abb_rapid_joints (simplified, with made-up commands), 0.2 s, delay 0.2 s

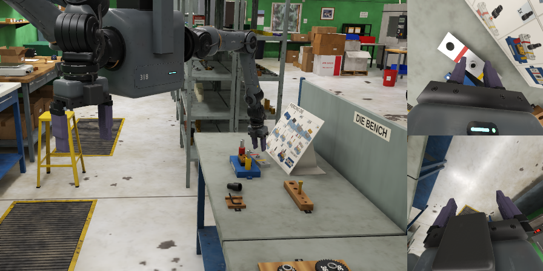R joints 2 127 -6 115 -70 32 118, 353 -497 480, 0 0 -100, 0 -100 0, 94. L joints -9 94 -81 77 1 2 -5, 56 774 73, 3 25 -97, 99 -11 0, 41. Torso joints 627. Base. Camera 1008 -969 730, -58 76 -29, 79 61 3
T_ROB_R: MoveAbsJ [2.4,126.9,-5.8,115.3,-69.8,31.7,118.4], v10, fine, tool0;
T_ROB_R: g_MoveTo 94.0;
T_ROB_L: MoveAbsJ [-8.9,94.0,-80.7,77.0,1.3,2.2,-5.3], v10, fine, tool0;
T_ROB_L: g_MoveTo 40.7;
Set_torso [626.5];
Set_base [0.0,0.0,0.0];

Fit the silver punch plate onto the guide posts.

T_ROB_L: MoveAbsJ [-8.8,92.3,-80.5,75.3,1.0,2.2,-5.6], v40, fine, tool0;
Set_base [0.0,0.1,0.0];
